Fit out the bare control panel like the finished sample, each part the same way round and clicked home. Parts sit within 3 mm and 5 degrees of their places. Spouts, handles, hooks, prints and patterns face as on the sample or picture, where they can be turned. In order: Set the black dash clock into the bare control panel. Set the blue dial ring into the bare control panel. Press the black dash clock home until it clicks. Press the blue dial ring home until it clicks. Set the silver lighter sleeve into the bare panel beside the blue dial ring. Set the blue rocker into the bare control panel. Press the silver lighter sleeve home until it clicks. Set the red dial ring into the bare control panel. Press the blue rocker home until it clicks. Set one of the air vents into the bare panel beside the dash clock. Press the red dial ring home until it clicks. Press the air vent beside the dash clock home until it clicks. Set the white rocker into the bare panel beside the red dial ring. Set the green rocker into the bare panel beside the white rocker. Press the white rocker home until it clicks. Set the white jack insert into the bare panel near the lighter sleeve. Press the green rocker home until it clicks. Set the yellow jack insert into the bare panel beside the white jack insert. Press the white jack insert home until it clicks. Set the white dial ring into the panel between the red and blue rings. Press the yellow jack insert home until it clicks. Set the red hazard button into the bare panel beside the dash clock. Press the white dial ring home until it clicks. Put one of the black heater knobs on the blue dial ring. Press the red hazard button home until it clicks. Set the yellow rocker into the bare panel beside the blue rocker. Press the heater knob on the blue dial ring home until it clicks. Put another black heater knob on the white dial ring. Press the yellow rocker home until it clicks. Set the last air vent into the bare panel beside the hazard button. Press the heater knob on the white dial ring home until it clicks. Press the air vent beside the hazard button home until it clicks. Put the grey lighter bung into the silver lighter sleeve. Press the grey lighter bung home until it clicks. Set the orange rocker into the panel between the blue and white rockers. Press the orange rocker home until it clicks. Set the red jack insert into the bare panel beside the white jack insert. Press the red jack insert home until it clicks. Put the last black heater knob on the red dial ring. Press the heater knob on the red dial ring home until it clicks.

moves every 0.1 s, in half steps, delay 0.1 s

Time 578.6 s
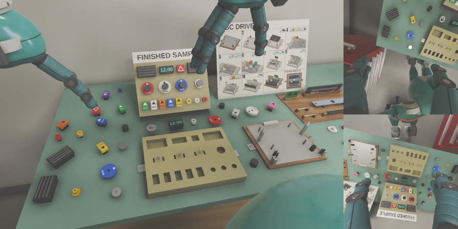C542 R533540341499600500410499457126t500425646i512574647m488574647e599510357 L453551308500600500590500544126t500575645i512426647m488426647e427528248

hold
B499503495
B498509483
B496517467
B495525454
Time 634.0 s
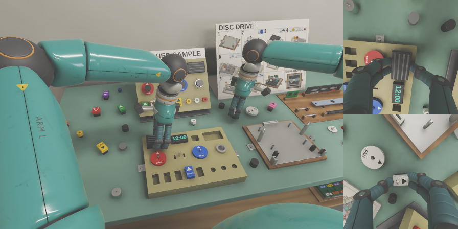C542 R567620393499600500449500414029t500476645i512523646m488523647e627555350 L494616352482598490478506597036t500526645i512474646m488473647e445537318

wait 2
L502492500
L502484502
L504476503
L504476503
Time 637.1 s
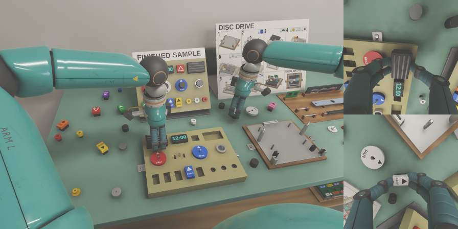C542 R567620393499600500449500414029t500476645i512523646m488523647e627555350 L493616352500600499478501598036t500527645i512474646m488473647e434538311

Lt500503500i500497500m500497500
Ri500491497
Lt500502500
hold
L502500500499500506500i500499500m500499500
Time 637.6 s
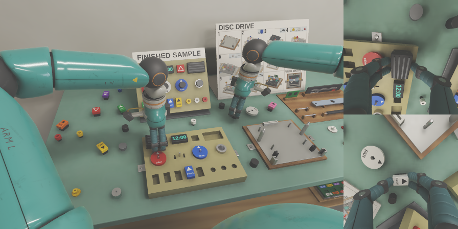C542 R567620393499600500449500414029t500476645i512523646m488523647e627555350 L492617352500600499478501597042t500530645i512471646m488471647e434538311

L504498501497500518500t500501500
L506498501495500528500i500499500
L506498503495500530500
L504500503496500524500
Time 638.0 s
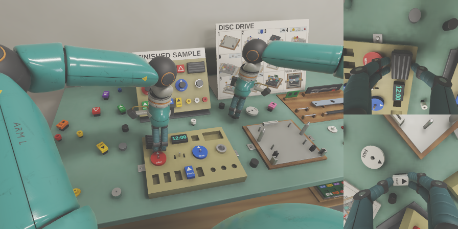C542 R567620393500600500449500414029t500476645i512523646m488523647e627555350 L493616352488599497478501597044t500531645i512470646m488470647e440537315

hold
hold
hold
Lt500495500i500504500m500505500
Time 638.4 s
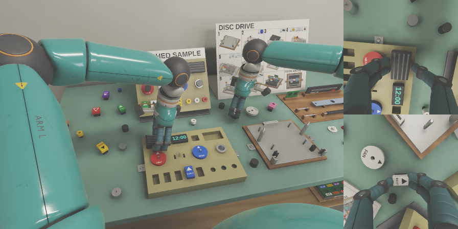C542 R567620393499600500449500414029t500476645i512523646m488523647e627555350 L493616352478597495478500597044t500531645i512470646m488470646e445536318

hold
Li500504500
Lt500501500i500504500m500500501
Lt500498500i500501500m500502500
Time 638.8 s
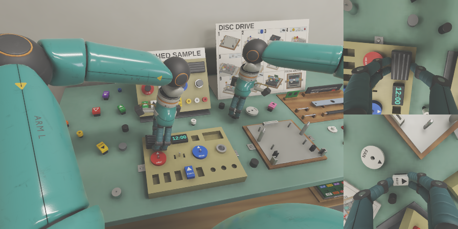C542 R567620393499600500449500414029t500476645i512523646m488523647e627555350 L493616352478597495478500597038t500528645i512473646m488472646e445536318

Lt500492498i500504499m500505499
Lt500487496i500507498m500509498
Lt500487496i500509498m500510498
Lt500487496i500510497m500511497
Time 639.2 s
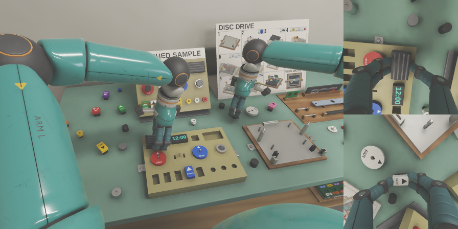C542 R567620393499600500449500414029t500476645i512523646m488523647e627555350 L493616352478597495478500597036t500526645i512474646m488473646e445536318

Lt500488497
hold
L500500500i500510498
hold
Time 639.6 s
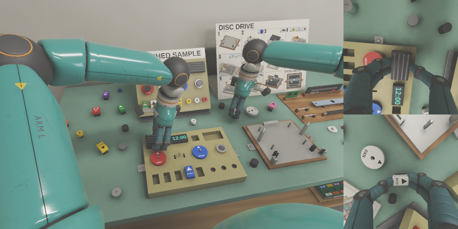C542 R567620393499600500449500414029t500476645i512523646m488523647e627555350 L493616352478597495478500597035t500526645i512474646m488474646e445536318

hold
L500498500500500498500t500491498i500506499m500507499
L502494500500502490500
L500492500501502484500
L498494500502500480500
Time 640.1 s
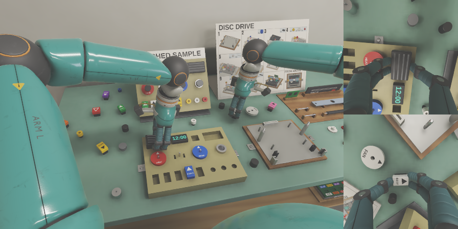C542 R567620393499600500449500414029t500476645i512523646m488523647e627555350 L493616352481598495478501598036t500526645i512474646m488473646e444536317

L498496500503500484500
L500498500501500492500
hold
hold
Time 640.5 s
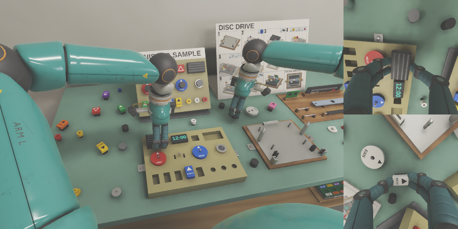C542 R567620393499600500449500414029t500476645i512522646m488523647e627555350 L493615352491600496479502598036t500526645i512474647m488473647e438537314

hold
hold
L500500500500500498500
L502498500501500496500
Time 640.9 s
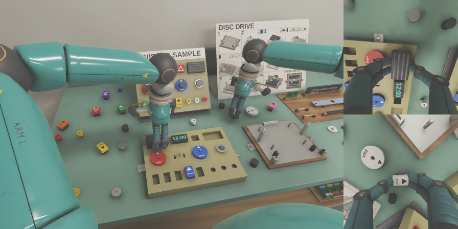C542 R567620393499600500449500414029t500476645i512523646m488523647e627555350 L493615352492600496478502598036t500526645i512474647m488473647e438537314

L500500500501500494500
L500504500
L498506500501500494500
L498506500501500494500
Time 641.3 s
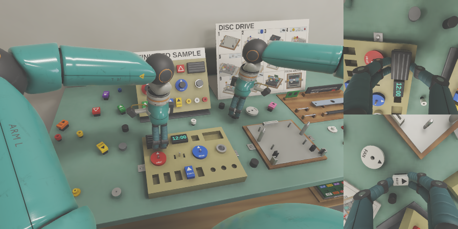C542 R567620393499600500449500414029t500476645i512523646m488523647e627555350 L493615352495600497478502598036t500526645i512474646m488473647e437538313

L498506500501500494500
L500506500501500494500
L500504500
hold
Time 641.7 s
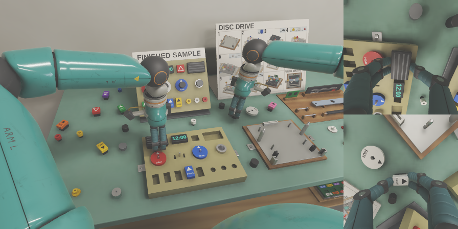C542 R567620393499600500449500414029t500476645i512523646m488523647e627555350 L493616352499600498478502598036t500526645i512474647m488473647e434539312

hold
Lt500496499i500504499m500504499
Lt500500501i500501500m500501500
Lt500501500i500498500m500498500
Lt500502500i500497500m500497500
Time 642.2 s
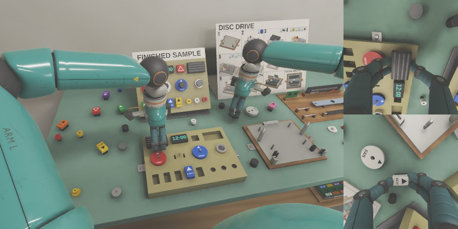C542 R567620393499600500449500414029t500476645i512523646m488523647e627555350 L493617352500600498478502598038t500528646i512474647m488473647e434539312

Lt500503499i500496500m500496500
hold
Lm500499500
Lt500501500
L500494500t500501500
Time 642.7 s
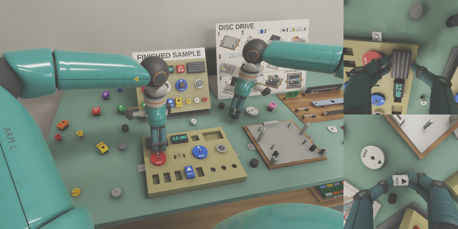C542 R567620393499600500449500414029t500476645i512523646m488523647e627555350 L493616352500600498479502598044t500531645i512470647m488469647e434539312

L500482500
L499476504
L495476513
L493484525502498500500
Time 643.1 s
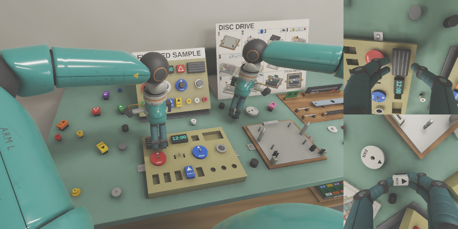C542 R567620393499600500449500414029t500476645i512523646m488523647e627555350 L493614352500600498479502598045t500531645i512469647m488469647e434538311

L491494537e509496506
L492508535502500500500
L495524517
L498534502
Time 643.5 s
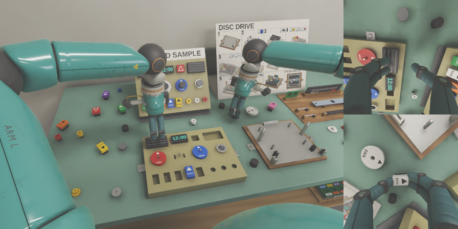C542 R567620393499600500449500414029t500476645i512523646m488523647e627555350 L491612359500600499478501598045t500532645i512469647m488469647e436538312

L501532496
L499536496
L498534498502500500500
Li500496502m500497502
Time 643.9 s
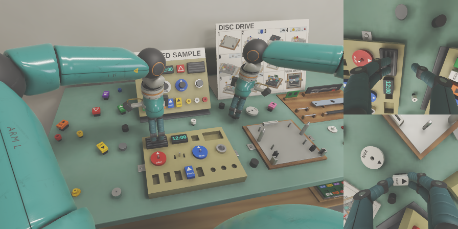C542 R567620393499600500449500414029t500476645i512523646m488523647e627555350 L491615359500600499478501598043t500532645i512472645m488472645e436539313

Li500495503m500496503
Lm500495503
Li500494504
Li500494504m500495503
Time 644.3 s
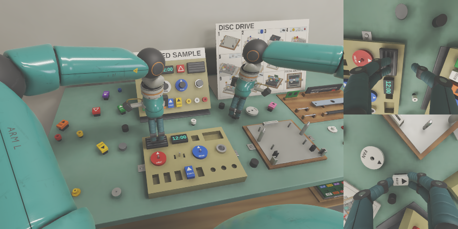C542 R567620393499600500449500414029t500476645i512523646m488523647e627555350 L491615359501600498479502598043t500532645i512472645m488472645e435540313

R498486502 L500522498i500493504m500494503
R496456499500502500500 L500502498500500500500m500494503
R484434487500518500500 L495484505500498500500i500492503m500493503
R464426463500540500500 L485468514504494501500i500492502
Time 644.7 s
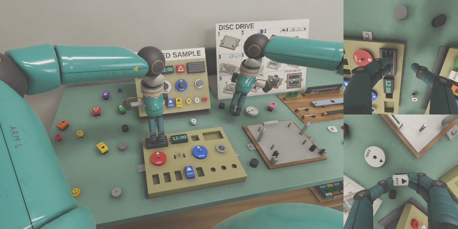C542 R567614393499600500447500415029t500476645i512523646m488523647e627553349 L491614359501600496479504598045t500532645i512470648m488469647e436540313

R443442437500560500500e476460500 L467464535506490501500t500501500i500497500m500499500
R429472422500576498500e469466502 L449476558504484501500i500502498m500502498
R420496414500588500500e458472507 L434490573502480500500i500504498m500503498
R419502412498592502500 L429498578502478502500
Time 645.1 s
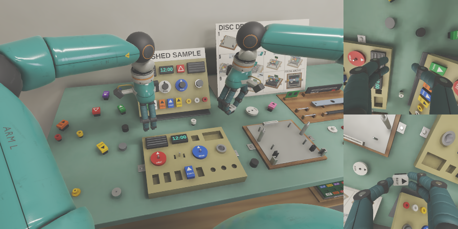C542 R554604379500600501414501449029t500476645i512523646m488523647e623546349 L483608368500600499470501595048t500532645i512466648m488467647e435539312

R417500409498592502500 L426500580502478502500
R415500409500594500500 L428498582502478500500
R413502407500594500500e424468502 L428504580502478500500
R413502407500596502500e415464497 L431514577502478500500
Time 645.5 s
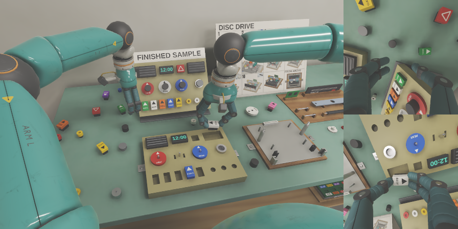C542 R535605359500600501401500515029t500476645i512523646m488523647e611541351 L467608386500600499454501589047t500532645i512468647m488469647e438543316

R415500407500596502500e412468492 L444526561500482500500
R413500407498596502500e407470487 L466536541502490502500
R417502409498594502500e402468478 L484536519502496502500
R417504409500592502500 L495520507
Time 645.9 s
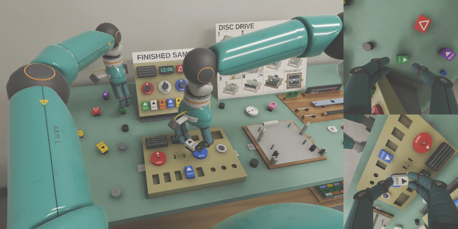C542 R517605339500600501434500575029t500476645i512523646m488523647e591533349 L457614397500600499445501584047t500532645i512468647m488469647e445551323

R427514419500582502500
R453530447500556500500
R476534473500532500500
R490522490
